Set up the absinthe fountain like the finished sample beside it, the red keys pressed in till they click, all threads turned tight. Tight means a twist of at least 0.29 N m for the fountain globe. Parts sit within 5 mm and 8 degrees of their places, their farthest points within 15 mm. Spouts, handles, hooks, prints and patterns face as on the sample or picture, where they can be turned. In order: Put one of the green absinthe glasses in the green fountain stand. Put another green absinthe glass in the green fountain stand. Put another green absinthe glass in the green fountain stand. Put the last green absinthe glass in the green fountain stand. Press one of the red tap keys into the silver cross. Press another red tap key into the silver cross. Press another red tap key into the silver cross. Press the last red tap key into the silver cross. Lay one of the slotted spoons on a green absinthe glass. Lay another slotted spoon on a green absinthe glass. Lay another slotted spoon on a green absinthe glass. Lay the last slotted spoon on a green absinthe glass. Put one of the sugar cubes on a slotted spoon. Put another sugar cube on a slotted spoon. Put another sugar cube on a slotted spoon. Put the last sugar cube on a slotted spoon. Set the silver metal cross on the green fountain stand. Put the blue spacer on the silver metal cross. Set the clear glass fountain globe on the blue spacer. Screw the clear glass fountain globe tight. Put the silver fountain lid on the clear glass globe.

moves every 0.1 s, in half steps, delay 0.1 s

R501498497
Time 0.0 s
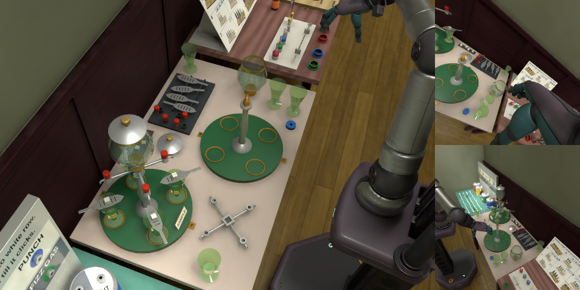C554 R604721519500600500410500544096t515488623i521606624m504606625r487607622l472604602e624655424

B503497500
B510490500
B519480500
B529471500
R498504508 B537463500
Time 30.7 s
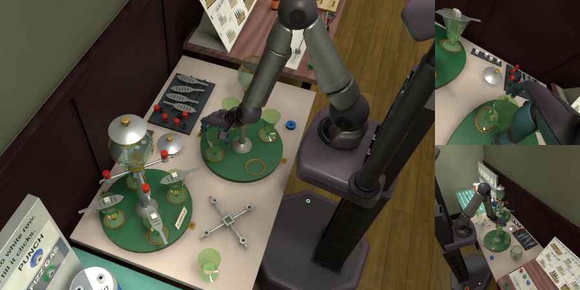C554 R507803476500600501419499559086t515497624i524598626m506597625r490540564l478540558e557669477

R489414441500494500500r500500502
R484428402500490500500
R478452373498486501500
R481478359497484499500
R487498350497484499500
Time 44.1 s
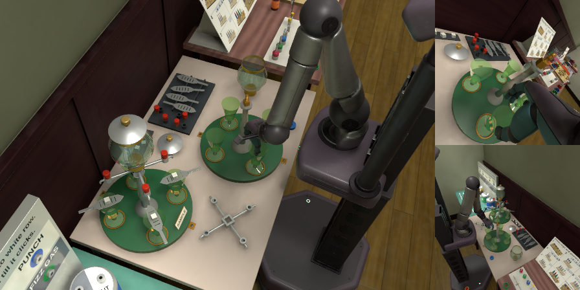C554 R537794463502600501471499596056t515511624i523583626m506582625r490540566l478539559e567660459

R364480520499472503500t500508500i500495500m500495500
R365484532499470503500t500502500i500496500m500498500
R365490541499468503500t500499500
R371498554499466503500t500503499i500496499m500497499r500500499
R377508564499462503500t500501500i500499500m501500500r500501500
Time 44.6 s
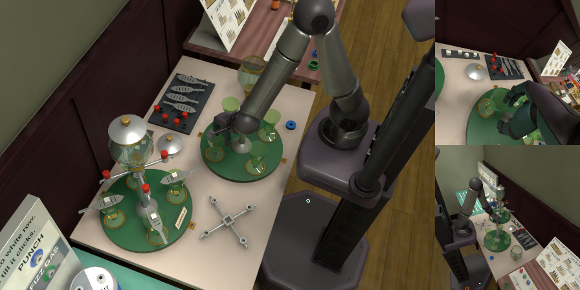C554 R513791466501600501456500590037t515521625i523572626m506572625r490540566l478539559e563662464

R386518578499460503500t500502500r500500501
R395528589498460501500m500501500r500500501
R406538598500460500500
R416546604501460502500
R425554607499460503500
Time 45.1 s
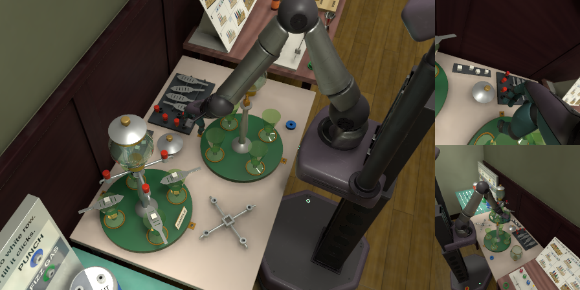C554 R487794482501600500433500574034t515522624i523571626m506572625r490540566l478539559e555669473

R433562608499462503500
R440568605498462501500
R447574601498464501500
R458574585498468501500
R470572566498476501500
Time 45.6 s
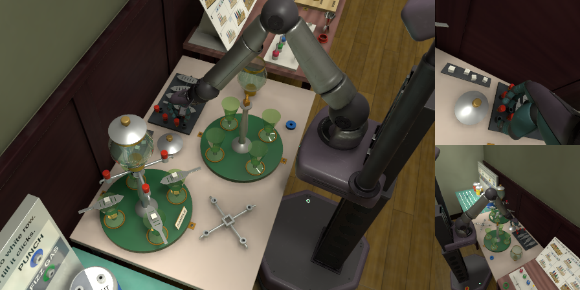C554 R474805500500600501417500556034t515522624i523571626m506572625r490540566l478539559e547681486

R483552541498484501500
hold
hold
hold
hold
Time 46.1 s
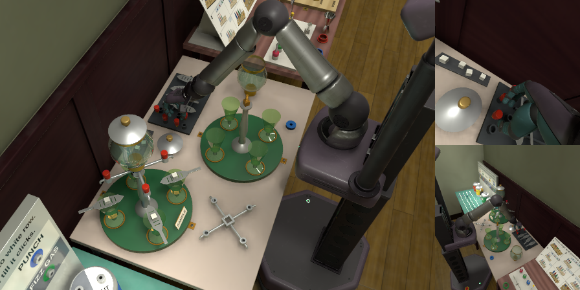C554 R469816511500600500410501544034t515522624i523571626m506572625r490540566l478539559e544691496

R502512499t500505500i500494499m500496500
R502526496
R502538496t500505500i500494500m500496500
R503540498t500504500i500496500m500496500
R503530498t500504500i500496500m500496500
